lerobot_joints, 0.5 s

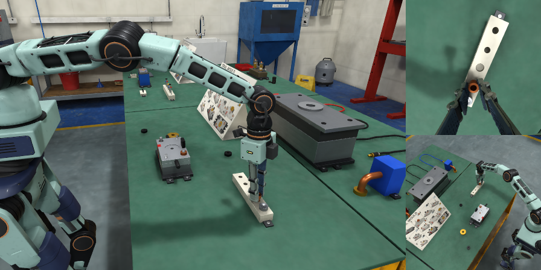R joints 27 75 19 45 -24 60 42, 681 -246 55, 5 -5 -100, 80 60 0, 22. Torso joints 428. Base. Camera 361 -831 552, 23 87 -43, 97 -25 0
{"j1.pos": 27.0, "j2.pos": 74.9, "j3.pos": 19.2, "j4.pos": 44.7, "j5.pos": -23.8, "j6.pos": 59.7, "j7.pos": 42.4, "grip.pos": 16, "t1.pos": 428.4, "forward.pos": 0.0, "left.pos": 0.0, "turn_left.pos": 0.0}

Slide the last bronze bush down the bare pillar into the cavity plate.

{"j1.pos": 27.8, "j2.pos": 70.3, "j3.pos": 19.2, "j4.pos": 49.6, "j5.pos": -23.3, "j6.pos": 59.5, "j7.pos": 42.9, "grip.pos": 0, "t1.pos": 428.5, "forward.pos": 0.0, "left.pos": -0.1, "turn_left.pos": 0.0}
